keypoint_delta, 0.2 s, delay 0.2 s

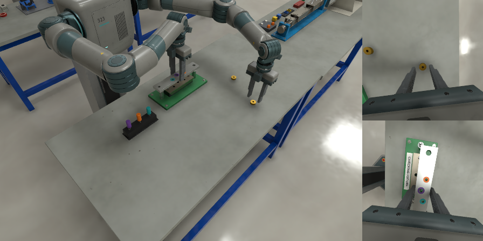R -21 713 908, -1 100 0, 71 0 -70, 48. L 350 797 847, 0 100 0, 71 0 -71, 46. Base. Camera 843, 0 75 66, 100 0 0

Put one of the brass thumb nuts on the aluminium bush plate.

R507517547509500492492500509 L500500500500500500500500500 B500500500
